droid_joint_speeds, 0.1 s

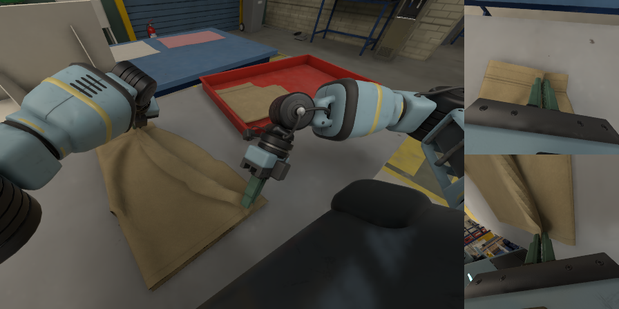R joints 111 66 -80 131 -62 67 -134, 347 -158 34, -28 60 -75, 9 -76 -64, 5. L joints 127 -11 -99 35 65 -74 54, 754 6 39, 54 22 -81, 10 -98 -20, 5. Torso joints 280. Base. Head -31 48. Camera 220 -40 379, 57 -34 -74, -51 -86 0

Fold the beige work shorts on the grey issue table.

[0.00, -0.01, 0.00, 0.00, -0.01, 0.00, 0.01, 1.00, -0.01, -0.03, 0.00, -0.07, 0.01, 0.01, -0.03, 1.00, 0.000, 0.000, 0.000, 0.00, 0.00, 0.00]
